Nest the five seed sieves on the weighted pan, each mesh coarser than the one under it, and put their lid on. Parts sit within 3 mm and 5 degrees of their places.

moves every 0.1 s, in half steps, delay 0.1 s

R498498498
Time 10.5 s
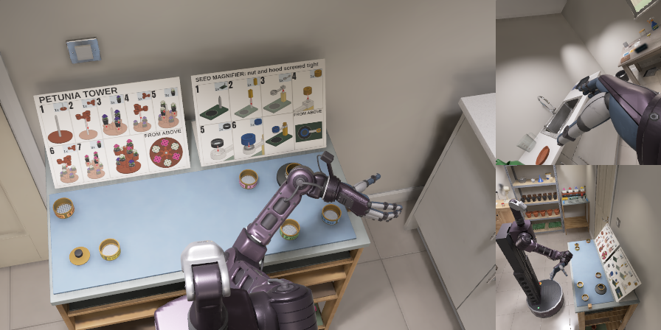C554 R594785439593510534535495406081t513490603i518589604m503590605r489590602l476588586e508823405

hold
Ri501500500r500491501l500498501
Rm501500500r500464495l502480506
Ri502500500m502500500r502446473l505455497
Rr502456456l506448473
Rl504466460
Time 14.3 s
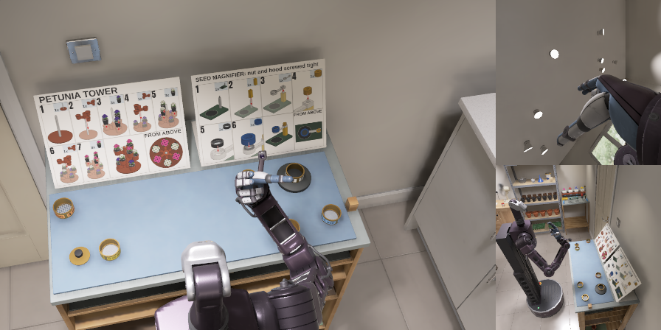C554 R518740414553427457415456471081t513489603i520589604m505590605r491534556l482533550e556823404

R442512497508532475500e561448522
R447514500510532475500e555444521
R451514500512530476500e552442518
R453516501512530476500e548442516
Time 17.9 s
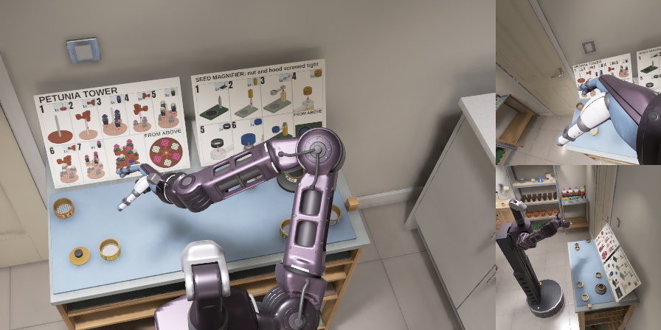C554 R442774428418555487492511599081t513489603i520589604m505590605r491534556l482533550e539721419

R478510486515518480500
R482508485513516484500e436468472
R486506488508512487500e450474474
R491506491505506493500
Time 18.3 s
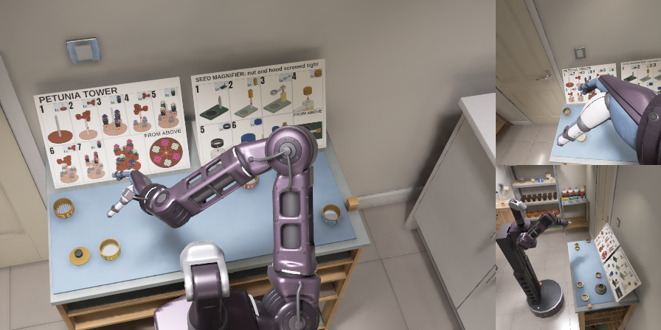C554 R439776426425566503505501600081t513489603i520589604m505590605r491534556l482533550e526715413

R495502493503502496500
R498502498
hold
hold
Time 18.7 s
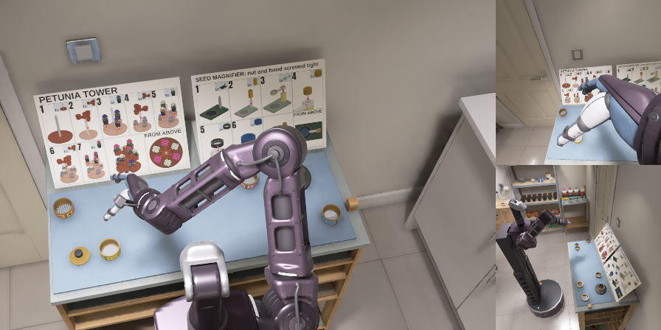C554 R438777426427568505506500600081t513489603i520589604m505590605r491534556l482533550e524714413

hold
hold
R497498495
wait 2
R496500497
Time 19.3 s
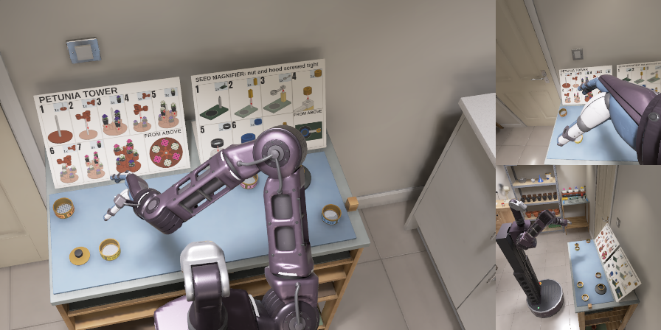C554 R438777425427568505506500600081t513489603i520589604m505590605r491534556l482533550e524714413

hold
hold
B500501499
B502509491
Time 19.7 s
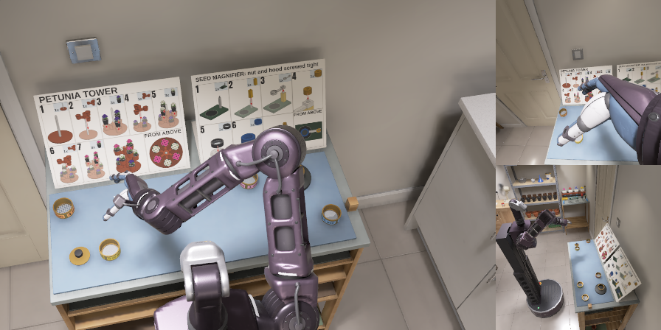C554 R438777426427568505507500600081t513489603i520589604m505590605r491534556l482533550e524714413

B506523477
B510539462
B513550451
B515557444
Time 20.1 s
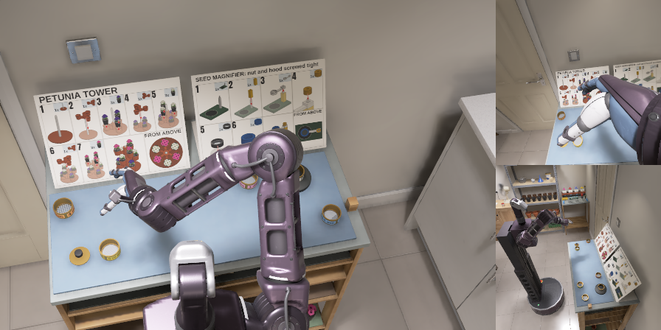C554 R433777430427568512516500599081t513489603i520589604m505590605r491534556l482533550e516714410

B516558443
B514553447
B511544456
B508531469
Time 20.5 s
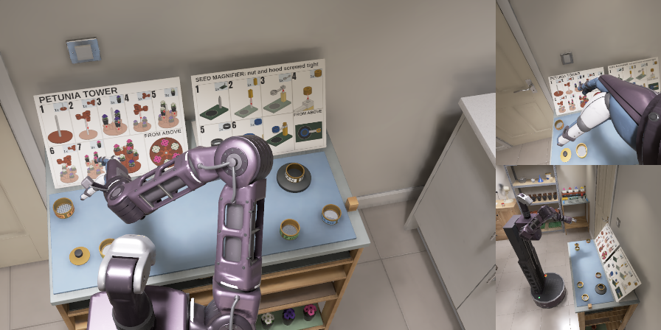C554 R425777440430568523530500595081t513489603i520589604m505590605r491534556l482533550e507714406

B504515485
hold
hold
hold
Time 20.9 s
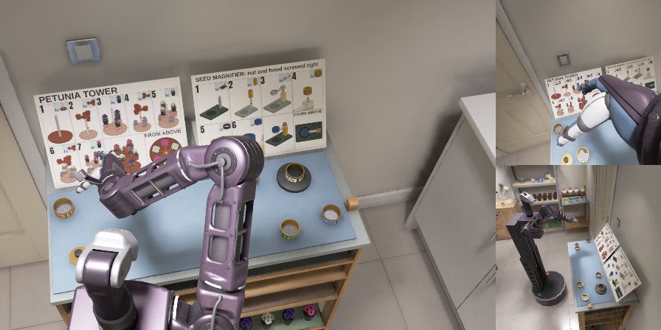C554 R425777442431568524533500594081t513489603i520589604m505590605r491534556l482533550e505714406

hold
hold
hold
hold
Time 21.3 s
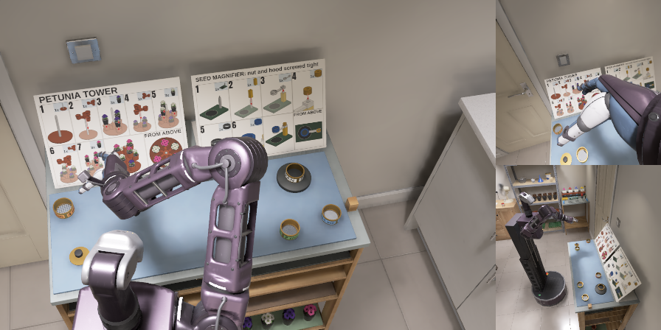C554 R425777441431568524533500594081t513489603i520589604m505590605r491534556l482533550e505714406

hold
hold
hold
hold
R498502498
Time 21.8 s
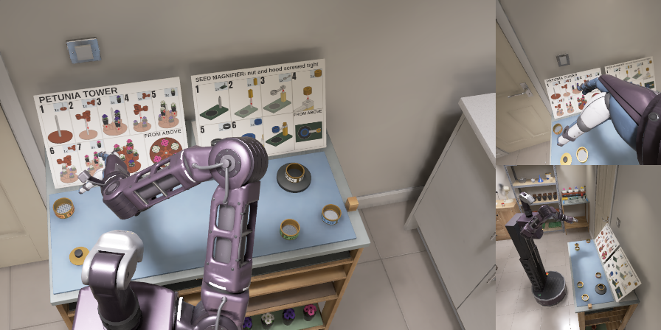C554 R425777441431568524533500594081t513489603i520589604m505590605r491534556l482533550e505714406

R498508498e500508500
R498516498e500518500
R498524498e500526498
R498532500e500532498
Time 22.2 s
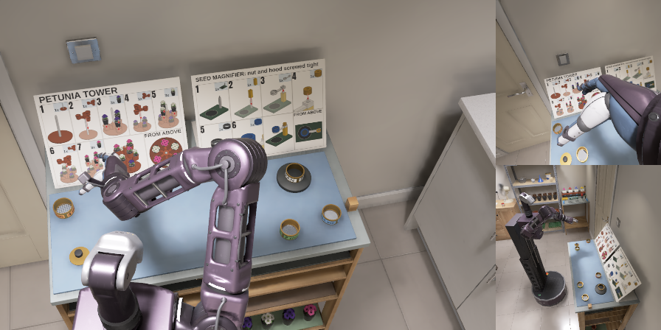C554 R425780441431568524533500594081t513489603i520589604m505590605r491534556l482533550e505717406

R498540500e500538500
R498544498e500544502
R498550498e498550504
R498556498e499552506
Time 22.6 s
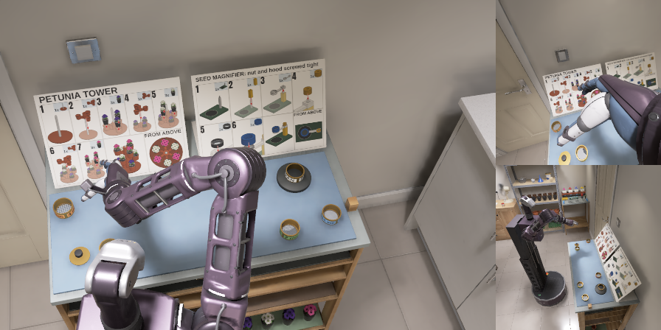C554 R425789441431568524533500594081t513489603i520589604m505590605r491534556l482533550e505726406

R498554498e498552504
R498550498e500548502
R498546498e500546500
R500544498e500544500
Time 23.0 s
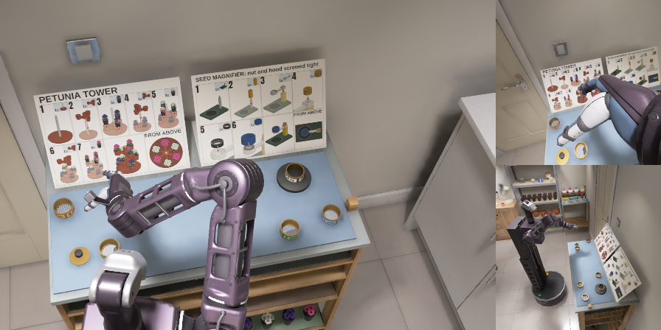C554 R425798441431568524533500594081t513489603i520589604m505590605r491534556l482533550e504736407

R500540498e502542498
R498544498e500544500
R498542498e500544498
R498546498e500546500
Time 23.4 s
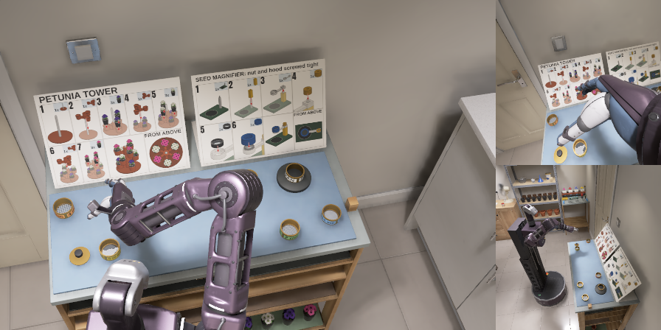C554 R425807441431568524533500594081t513489603i520589604m505590605r491534556l482533550e504745407

R498546498e500546500
R498546498e500546500
R498544500e500544498
R498544500e500546500
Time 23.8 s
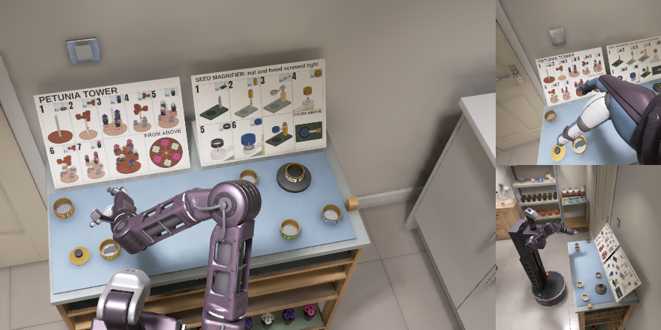C554 R425816441431568524533500594081t513489603i520589604m505590605r491534556l482533550e504754407

R498546498e500546500
R498546498e500546502
R500542498e502542498
R500544498e500544500
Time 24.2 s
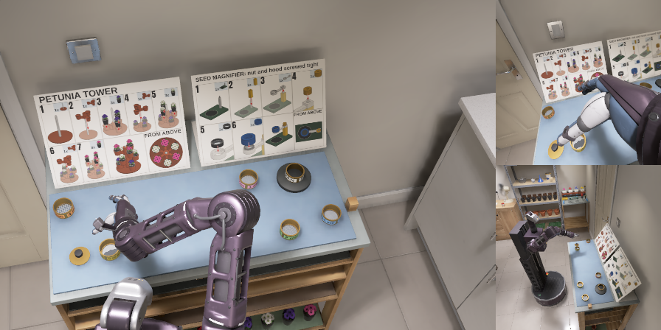C554 R425825441431568524533500594081t513489603i520589604m505590605r491534556l482533550e504763407

R498542498e500544500
R498544498e500544500
R498544500e500544500
R498544500e500544500
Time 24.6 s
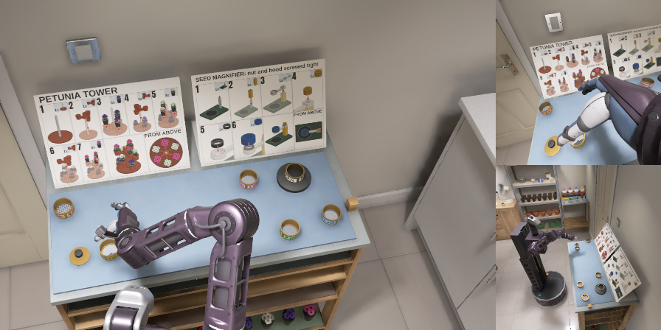C554 R425834441431568524533500594081t513489603i520589604m505590605r491534556l482533550e504772407

R498544498e500544500
R498544498e500544500
R500546498e500546500
R500544500e502544500
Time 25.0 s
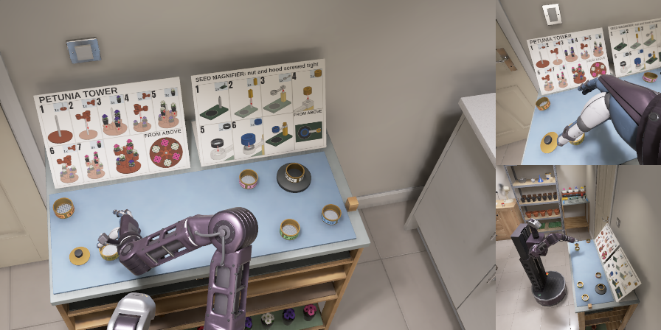C554 R425843441431568524533500594081t513489603i520589604m505590605r491534556l482533550e504781407

R498542498e502542498
R498544498e500544500
R498544498e500544500
R498544500e500546500
